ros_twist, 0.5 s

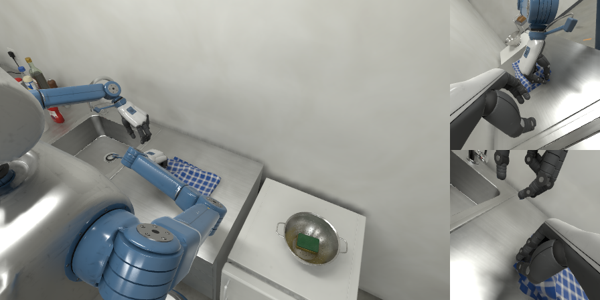R 603 256 80, 0 1 -100, 100 8 0, 0, tips 21 46 175, 32 66 177, 10 65 174, -14 57 89, -30 56 80. L 685 401 195, -1 -1 -100, 0 100 -1, 50, tips 21 -31 177, 34 -102 178, 9 -102 178, -14 -57 94, -30 -55 85. Camera -10 -437 1149, 63 29 -72, 45 -89 3

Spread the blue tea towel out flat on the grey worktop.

right_twist: {linear: {x: -0.001, y: -0.005, z: 0.062}, angular: {x: 0.00, y: 0.00, z: 0.00}}
right_gripper: {position: 0.000}
right_thumb: {thumb_x: 0.001, thumb_y: 0.010, thumb_z: -0.003}
right_index: {index_x: 0.000, index_y: 0.000, index_z: 0.000}
right_middle: {middle_x: -0.001, middle_y: -0.002, middle_z: 0.001}
right_ring: {ring_x: 0.001, ring_y: 0.003, ring_z: -0.011}
right_little: {little_x: -0.003, little_y: 0.004, little_z: -0.008}
left_twist: {linear: {x: 0.001, y: 0.000, z: -0.001}, angular: {x: 0.00, y: 0.00, z: 0.00}}
left_gripper: {position: 0.050}
left_thumb: {thumb_x: 0.000, thumb_y: 0.000, thumb_z: 0.000}
left_index: {index_x: 0.000, index_y: 0.000, index_z: 0.000}
left_middle: {middle_x: 0.000, middle_y: 0.000, middle_z: 0.000}
left_ring: {ring_x: 0.000, ring_y: 0.000, ring_z: 0.000}
left_little: {little_x: 0.000, little_y: 0.000, little_z: 0.000}
